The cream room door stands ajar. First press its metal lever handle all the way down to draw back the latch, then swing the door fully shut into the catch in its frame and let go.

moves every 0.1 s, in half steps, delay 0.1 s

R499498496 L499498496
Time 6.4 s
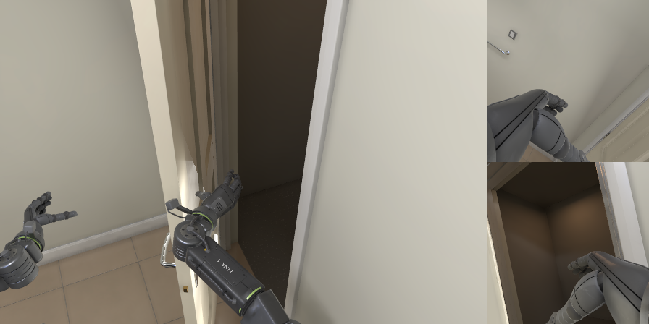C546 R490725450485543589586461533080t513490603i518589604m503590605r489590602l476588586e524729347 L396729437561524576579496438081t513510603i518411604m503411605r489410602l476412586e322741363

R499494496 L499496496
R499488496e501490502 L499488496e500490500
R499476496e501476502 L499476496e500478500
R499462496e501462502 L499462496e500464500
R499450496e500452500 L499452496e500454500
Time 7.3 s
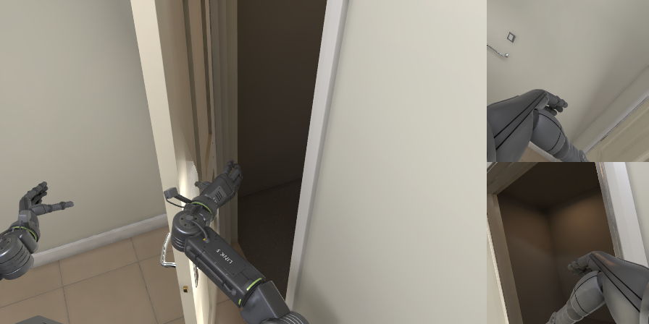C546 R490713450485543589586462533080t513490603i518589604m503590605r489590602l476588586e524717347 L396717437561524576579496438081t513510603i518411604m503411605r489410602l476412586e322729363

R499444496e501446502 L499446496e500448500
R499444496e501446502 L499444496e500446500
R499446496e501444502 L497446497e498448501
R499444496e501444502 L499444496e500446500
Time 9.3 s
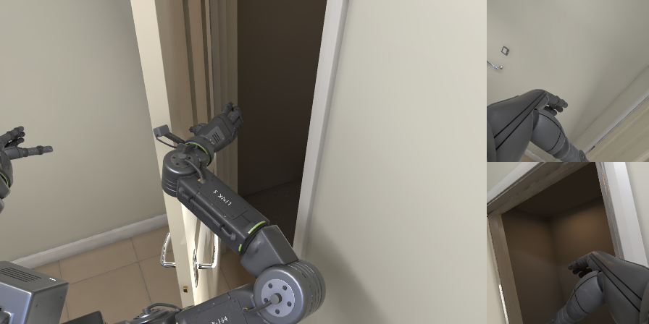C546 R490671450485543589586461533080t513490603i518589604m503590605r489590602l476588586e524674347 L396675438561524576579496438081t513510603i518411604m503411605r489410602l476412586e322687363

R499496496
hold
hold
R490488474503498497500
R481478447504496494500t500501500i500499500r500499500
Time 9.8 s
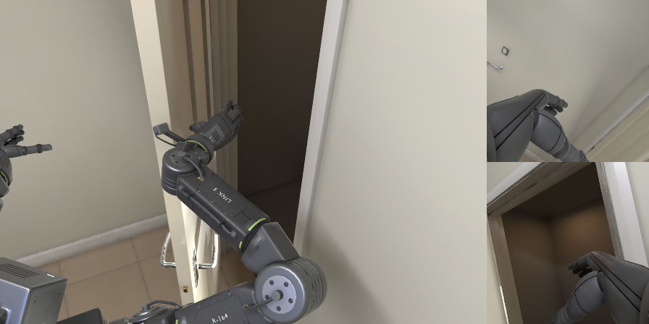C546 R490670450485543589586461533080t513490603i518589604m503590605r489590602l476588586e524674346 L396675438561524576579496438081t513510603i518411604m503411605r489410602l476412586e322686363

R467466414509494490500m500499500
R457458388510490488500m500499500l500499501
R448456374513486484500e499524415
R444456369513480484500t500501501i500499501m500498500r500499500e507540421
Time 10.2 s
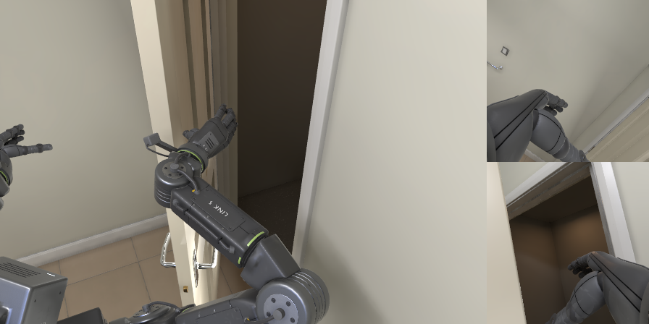C546 R486666440485540590584456534080t513491603i518588604m503589605r489589602l476588586e524675339 L396675438561524576579496438081t513510603i518411604m503411605r489410602l476412586e322686363

R436456376517470481500e528560454
R429454386518458481500t500502501i500498501m500497500r500498500l500499501e541574483
R419454406523442477500r500498500e547578513
R410454428526432473500t500502500i500497500m500497500r500498500e549572540
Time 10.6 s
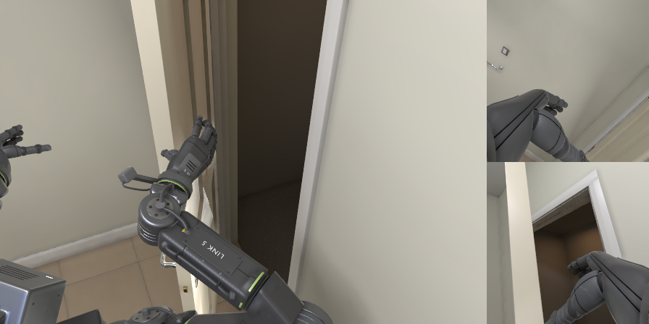C546 R474658417472533590571444542080t513492604i518587605m503587605r490587602l476586587e529687330 L396674437561524576579496438081t513510603i518411604m503411605r489410602l476412586e322687363

R404462458530424470500t500504501i500498501m500499500r500498500l500499501e547566577 L499498498
R400472488531420469500t500512502i500494501m500496500r500497500l500498501e546562609
R397490516536418470500t500503501i500499500m500499500e537564642
R395506538541420472500t500509501i500495501m500497500r500497500l500498501
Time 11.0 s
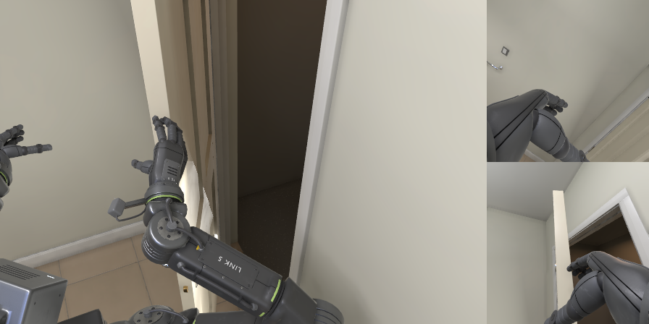C546 R458652411442527577539426555071t513499606i518582606m503584605r490584602l477584588e536696344 L396674437561524576579496438081t513510603i518411604m503411605r489410602l476412586e322686363

R391528557545426477500t500496499i500501499l500501500
R390548566545432484500t500501500i500499500r500497500l500498501
R393568569544444492500t500512500i500494500m500495500r500498500
R399582569543458501500t500500499i500498500m500497500r500498500l500497501
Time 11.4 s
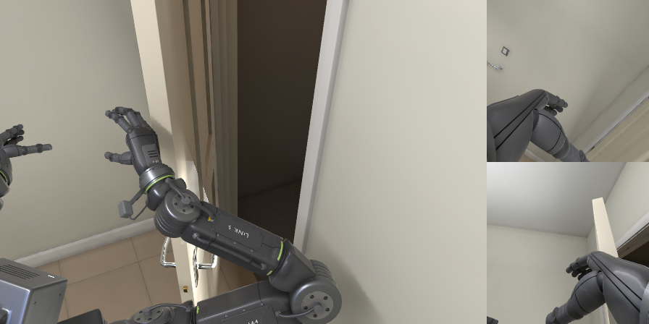C546 R440656419418520554508411545069t513500606i518581606m503582605r490581602l477582589e536710375 L396674438561524576579496438081t513510603i518411604m503411605r489410602l476412586e322686363

R406594564538476512500t500502500i500498500
R414602561530490519500t500492498i500502499m500499500r500498500l500499500
R428612558522504524500t500499500i500501500
R445618558511516526500t500509500i500496500m500496500r500497500l500501500
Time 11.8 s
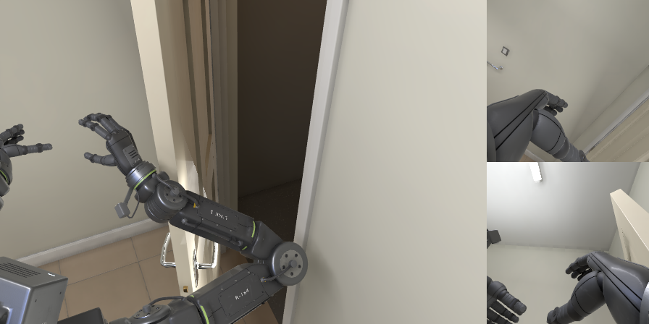C546 R425671431410505544508404526064t513502605i518578606m503578605r490579602l477577591e518742400 L396675438561524576579496439081t513510603i518411604m503411605r489410602l476412586e322686363

R461624557503528525500t500499500i500501500m500499500r500498500
R475628554494536519500t500507500i500496500m500498500r500497500l499501500
R484630550488542513500t500496499i500500499e390654431
R492632548483546506500t500502500i500498500m500498500r500498500l500498501e403626416
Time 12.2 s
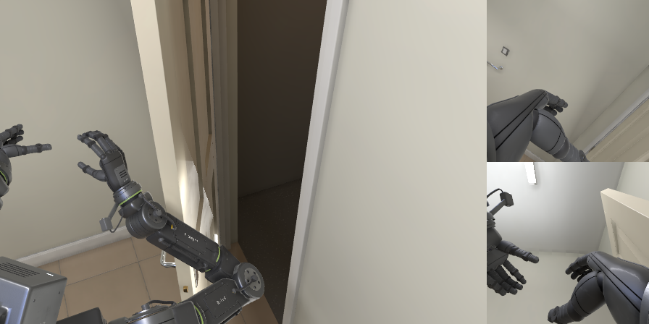C546 R419691441418492557524405522057t513506605i518576606m503576605r490577602l477578591e498774396 L396674438561524576579496438081t513510603i518411604m503411605r489410602l476412586e322686363

R497632546479548501500t501513499i500493500m500494500e414604410
R505632543476550498500t500499500i500499500m500499500r500498500l500498501e419588406
R511632541473550495500t500506500i500495500m500498500e423572407
R514632538470552494500t499494500i500501500r500497500e426560408
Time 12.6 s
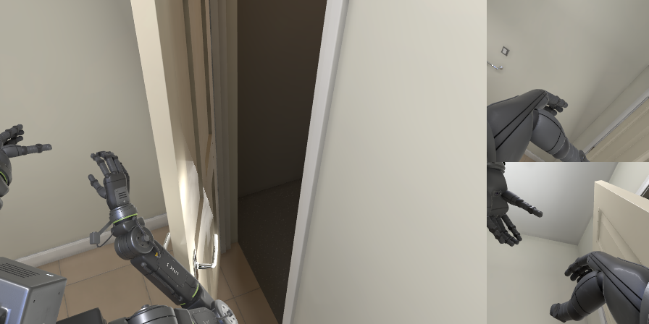C546 R419713450437499577532409525049t513511605i518572606m503573605r490575602l477576591e484790380 L396674437561524576579496438081t513510603i518411604m503411605r489410602l476412586e322686363

R519632536468552493500t500497499r500498500e428546413
R522632532465552491500t500497499i500499500m500498500r500498500l500497500e434536424
R524632532462552490500i500499500l500499500e461520450
R527630528462552488500t500501500m500498500r500498500l500498500e484508478
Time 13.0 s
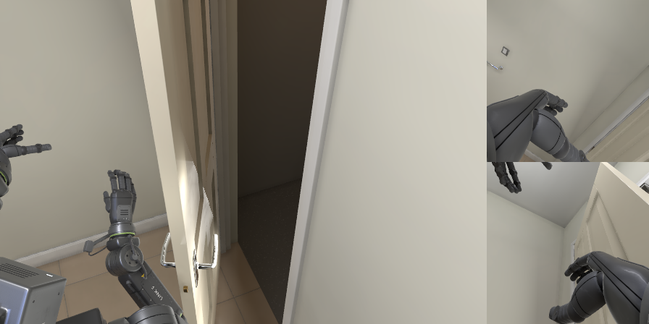C546 R423736456462517591536412532051t513508604i518571606m503572605r490572602l477574592e474796367 L395674437561524576579496438081t513510603i518411604m503411605r489410602l476412586e322686363

R531630527460552489500t500504500i500499500l500499500e489504493
R533630526460552489500t500510500i500496500m500498500r500497500l500497500e489502504
R534630524458552490500t500502500i500500499m500499500r500498500e481500511
R535628521455554489500t500508500i500496500m500497500e466500512
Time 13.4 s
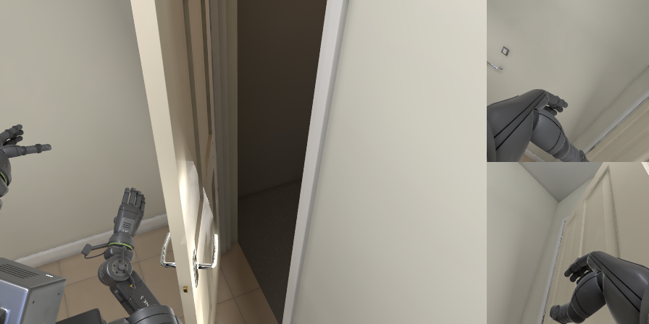C546 R429758462490539592542418539044t513513604i518569606m503570605r490570602l477571592e472797366 L395674437561524576579496438081t513510603i518411604m503411605r489410602l476412586e322686363

R537630519454556489500t500496500i500500499m500499500e448502508
R538628518451556488500i500499500e418504498
R537630514449556489500i500501500e391500488
R536628510449554489500e399494503
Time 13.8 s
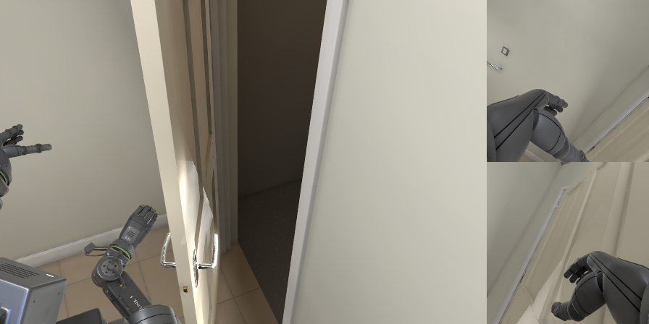C546 R437781465520560577550426545044t513512604i518568605m503568605r490569602l477571592e462797366 L395674437561524576579496438081t513510603i518411604m503411605r489410602l476412586e322686363

R531610508454546491500
R525586504464536494500e439488520
R516552503476522498500
R508524499487512498500
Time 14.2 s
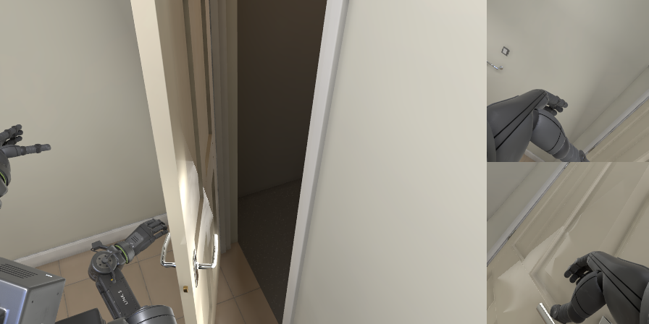C546 R442798466539574555557433548046t513510604i518569605m503569605r490569602l477571592e452796367 L395674437561524576579496438081t513510603i518411604m503411605r489410602l476412586e322686363

hold
R501500497
hold
hold
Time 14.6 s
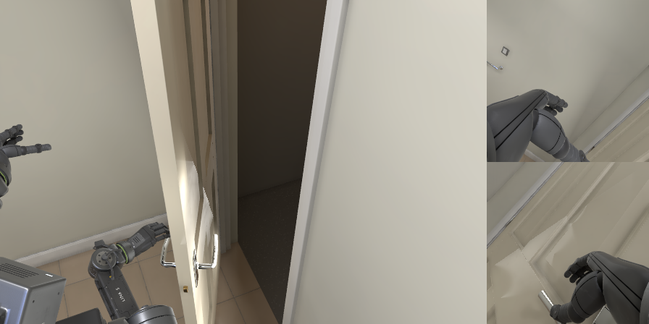C546 R443801466543576549560436548046t513510604i518569605m503569605r490569602l477571592e449795368 L395674437561524576579496438081t513510603i518411604m503411605r489410602l476412586e322686363

R506516500
R516536503503500501500t500502500i500497500m500498500r500497500l500498500e518502504
R529558515t500506500
R539570531t500502500i500498500m500498500r500498500l500498500
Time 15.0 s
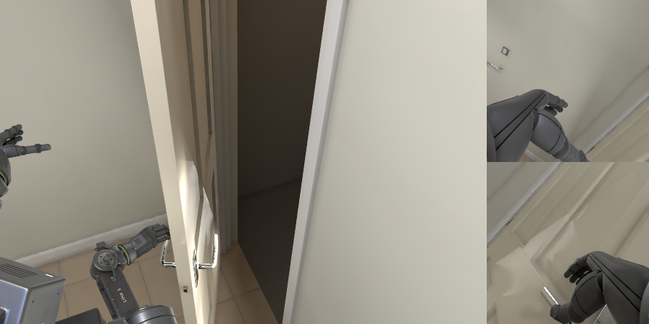C546 R444806467543576549560436548042t513512604i518567605m503567605r490567602l477569592e452796369 L395674437561524576579496438081t513510603i518411604m503411605r489410602l476412586e322686363

R540574539t500502500i500499500r500496500l500496500e510494526
R535572538498500501500t501511498i500494499m500496499r500494500l500493500
R527564528494500502500t500502500i500498500m500498500r500498500l500498500
R519556517488500502500t500504500i500496500m500495500r500495500l500495500
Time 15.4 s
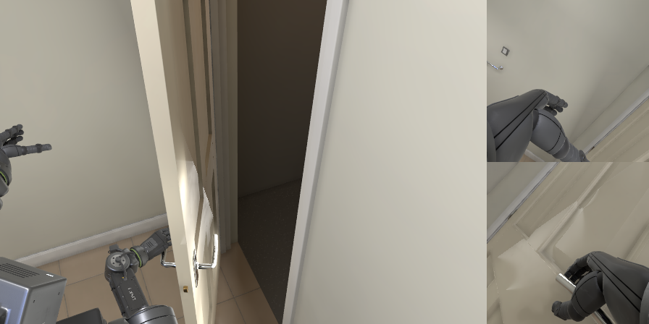C546 R450818473543576548560436548031t513519604i518563605m503564605r490562602l477564592e453795373 L395674438561524576579496438081t513510603i518411604m503411605r489410602l476412586e322686363

R509548501475500503500t499501501i500496501m500496501l500497500
R503544490463500503500m500495500
R499546481452500503500t500507499i500497500m500499500r500497500l500498500
R498546477448500504500t502518494i500492497m500497498l500498500e488494515
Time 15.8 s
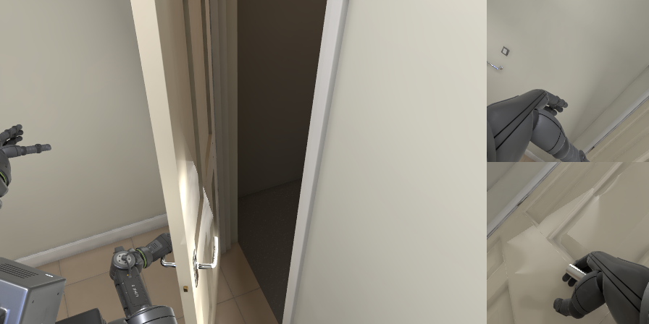C546 R451826472542584534561446558026t512521604i517560606m504560605r490559602l477561592e451794375 L395674437561524576579496438081t513510603i518411604m503411605r489410602l476412586e322686363

R499546473448498504500t500499500i500499500m500499500r499500500l501500500e493494515
R499544468448498504500r500501500l501501500e498494518
R500542464450498503500e488492513
R499538462450500503500e469490507
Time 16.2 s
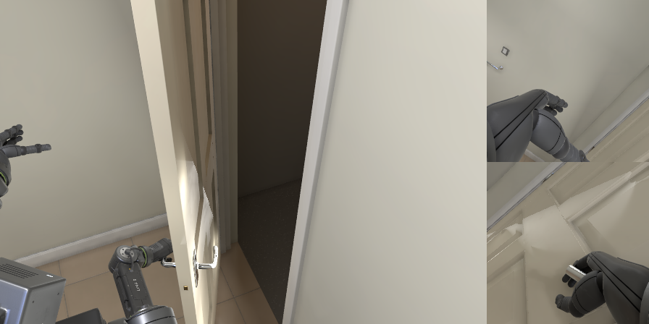C546 R451832468540591510561465571024t513523604i517559606m504559605r489559602l477560592e450793377 L395674437561524576579496438081t513510603i518411604m503411605r489410602l476412586e322686363

R500536460450500503500e449488501
R499534458452500503500e442486498
R507526466467498502500
R520518474483496500500i501498499
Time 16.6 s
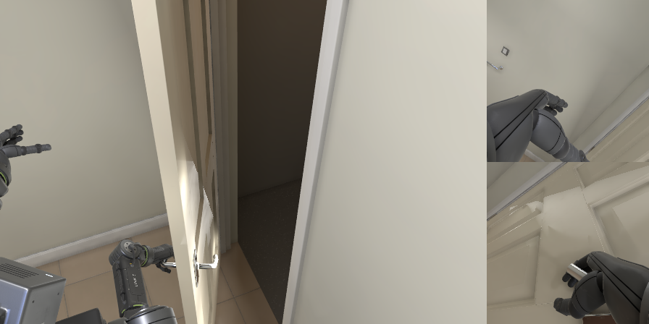C546 R451837462538590482562489578028t512520604i517562606m504559605r490559602l476561592e442790379 L395674437561524576579496438081t513510603i518411604m503411605r489410602l476412586e322686363

R543516478496492499500e535518479
R569514479500488500500i501494499e570528470
R595514480503482501500i500494500
R617514481503478501500i500494500
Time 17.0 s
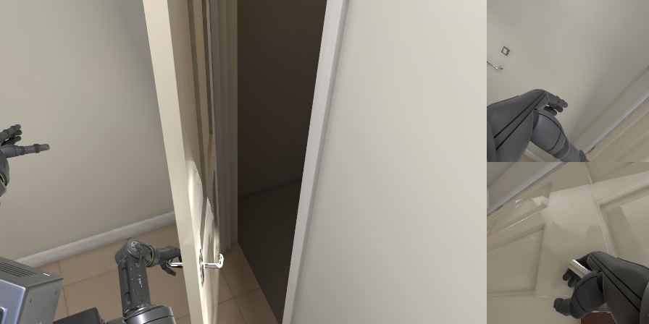C546 R459837460540590481558491581028t512520604i518562605m504559605r490559602l477561592e449793376 L395674437561524576579496438081t513510603i518411604m503411605r489410602l476412586e322686363

R633514486503476501500i500493500
R643514489503474501500 L504498499
R647514493503474501500i500492499
R648514497503474501500i500491499
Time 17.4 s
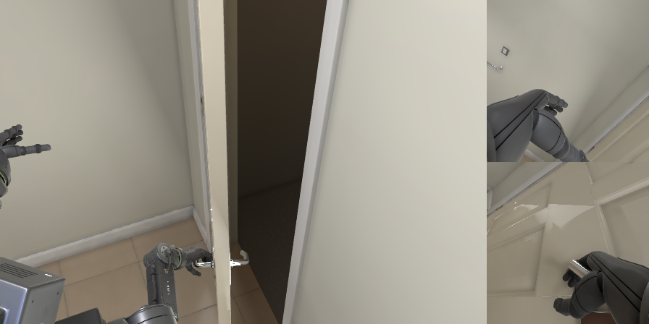C546 R480837460542590486547491588028t512520604i518561606m504559605r490559602l477561592e464796371 L395674437561524576579496438081t513510603i518411604m503411605r489410602l476412586e322686363

R648514504503474501500
R648514508503474501500
R640514511503474501500i501492499
R628514513503476501500
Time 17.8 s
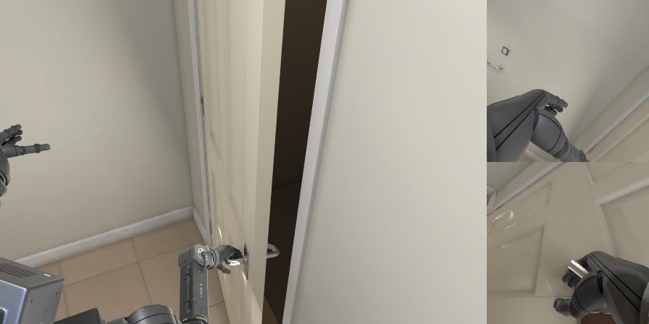C546 R500837463543590491537492593026t512520604i517559605m504559605r490559602l477561592e475795370 L395674437561524576579496438081t513510603i518411604m503411605r489410602l476412586e322686363

R610514511503480501500
R593514509503482503500
R574514505503484503500
R558514502503488501500
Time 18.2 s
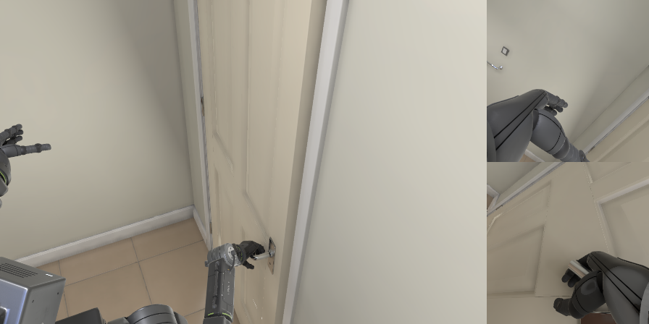C546 R519837468544590496526492596026t512520604i518558605m504559605r490559602l477561592e490791372 L395674438561524576579496438081t513510603i518411604m503411605r489410602l476412586e322686363

R544514499503490501500
R535514496503492501500
R523514494 L504498494
R516514490i500494500
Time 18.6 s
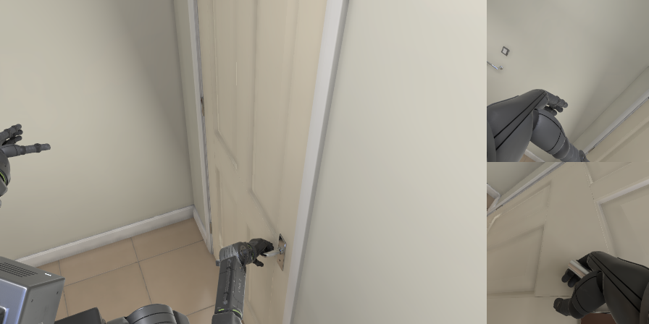C546 R524837469544590497523491597025t512520604i518556605m504559605r490559602l477560592e493789373 L395674438561524576579496438081t513510603i518411604m503411605r489410602l476412586e322686363

Ri499496500
Rl499501500
Ri499497499
Rl498502500
R507510495511498507500i500498499
R502502506524498513500i500499500l497502500
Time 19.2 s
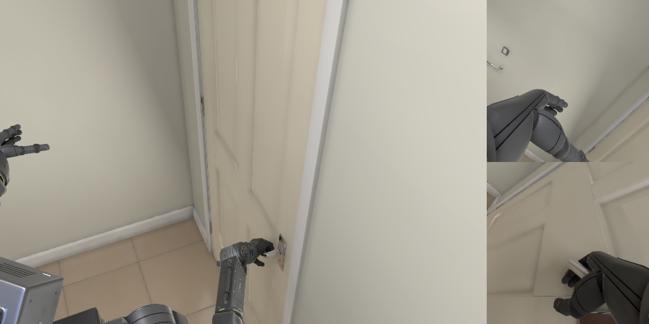C546 R524837469545589497523492597025t512520604i517556605m504559605r490559602l478560592e493789373 L394674437561524576579496438081t513510603i518411604m503411605r489410602l476412586e322686363

R498494518538498518500
R494484524548496521500i501501500
R492476526553498523500i501503500
R492470526553498523500l498504500
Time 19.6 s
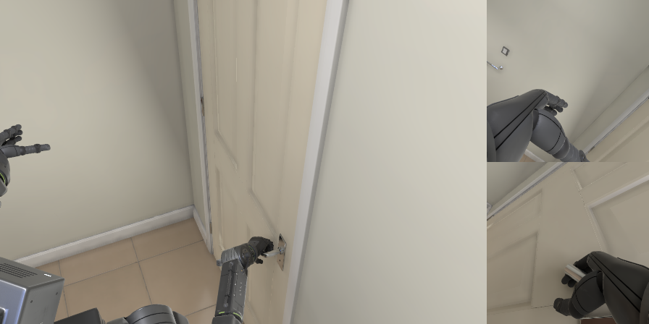C546 R523835473538591513524476594025t512520604i518555605m504559605r490559602l477559591e492791370 L395674437561524576579496438081t513510603i518411604m503411605r489410602l476412586e322686363

R492466524553498523500t500498500i500505501m500502500r500503500l498506500
R493462522553498523500l498507500
R492460520553498523500t500495500i500505500m500505500r500505500l497510500
R493458515552498521500i500504500r500503500l497510500
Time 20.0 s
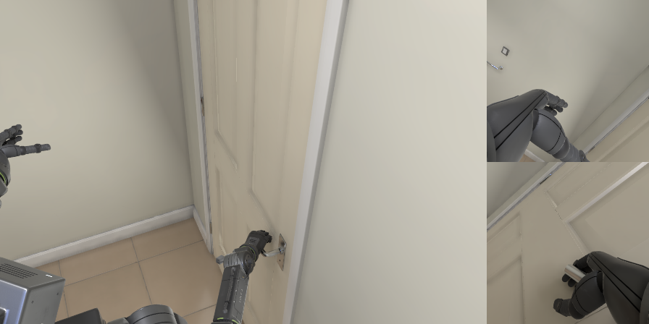C546 R521830477529589535527457586029t512519604i518560606m503560605r490561602l477561591e490792368 L395674437561524576579496438081t513510603i518411604m503411605r489410602l476412586e322686363

R491454510549500518500t500496500i500504500m500504500r500503500l497511500
R490448497540500515500t500496500i500504500m500503500r500503500l497512499
R488440483528500511500t500496500i500504500m500504500r500504500l497511498
R488430466t500496500i500504500m500504500r500504500l497511498
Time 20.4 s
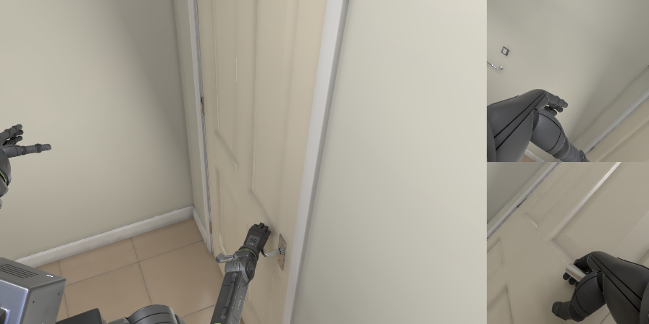C546 R518822480519580557533440573038t512514604i518565606m503565605r490565602l478568592e485794366 L395674437561524576579496438081t513510603i518411604m503411605r489410602l476412586e322686363

R483418449t500496500i500504500m500504500r500504500
R480410433504500501500t501495500i500505500m500504500r500505500l500502500
R470408424m500504500l502497501
R458412420t500492500i500508500m500508500r500508500l502499501
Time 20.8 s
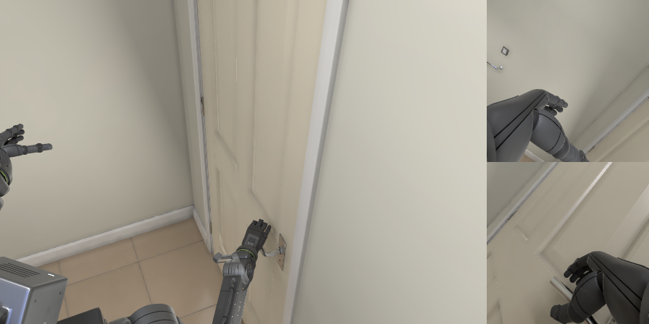C546 R516808472517577562534436569049t512509604i518570606m503570605r490571602l475578590e486795354 L396674438561524576579496438081t513510603i518411604m503411605r489410602l476412586e322686363

R444424422t500496500i500504500m500504500r500504500l501499501e494502432
R431436427t500492500i500508500m500508500r500508500l500504499e498498435
R426452437t500496500i500503500m500503500r500503500l500502499e500496442
R431468451t500492500i500508500m500508500r500508500l500506497e501494455
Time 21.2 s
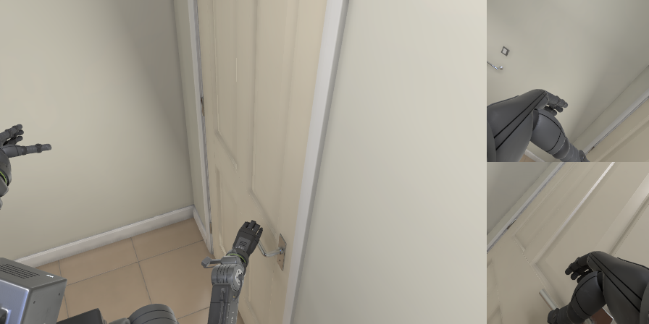C546 R509797461518576562534436569060t513503605i518576606m503576605r490577602l477578591e486796345 L395674437561524576579496438081t513510603i518411604m503411605r489410602l476412586e322686363

R449482465t500489499i500510499m500511500r500510500l500508496e502496470
R469490479r500510500l500508496e503498484
Re502498493
hold
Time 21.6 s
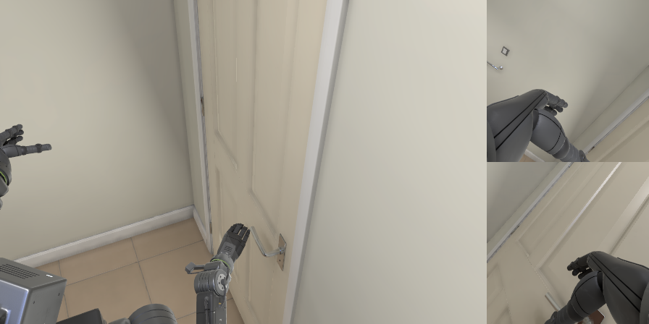C546 R499793455518576562534436569080t513491604i518588605m503588606r489589603l477587586e486795339 L395674437561524576579496438081t513510603i518411604m503411605r489410602l476412586e322686363

hold
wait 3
R499498496
R498498494
hold
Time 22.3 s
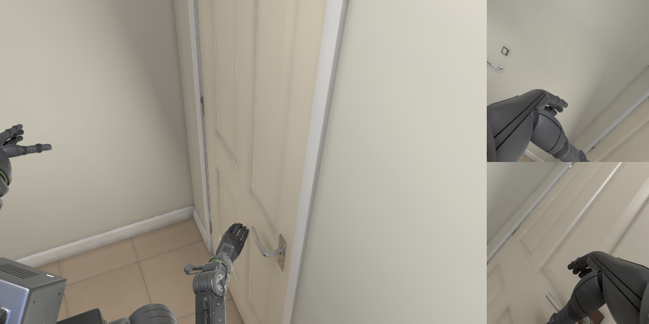C546 R499793455517576562534436569080t513490603i518589604m503589606r489590603l477588586e486795338 L396674438561524576579496438081t513510603i518411604m503411605r489410602l476412586e322686363

hold
hold
hold
hold
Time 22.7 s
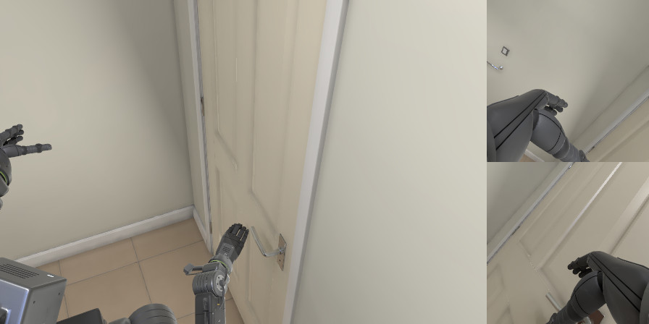C546 R499793454517576562534436569080t513490603i518589604m503589606r489590603l477588586e486795338 L396674437561524576579496438081t513510603i518411604m503411605r489410602l476412586e322686363

R499498498
hold
hold
hold
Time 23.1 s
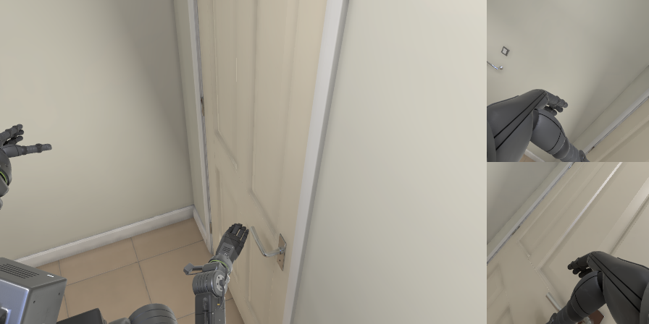C546 R499793454517576562534436569080t513490603i518589604m503589606r489590603l477588586e486795338 L396674438561524576579496438081t513510603i518411604m503411605r489410602l476412586e322686363

hold
hold
hold
hold
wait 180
done
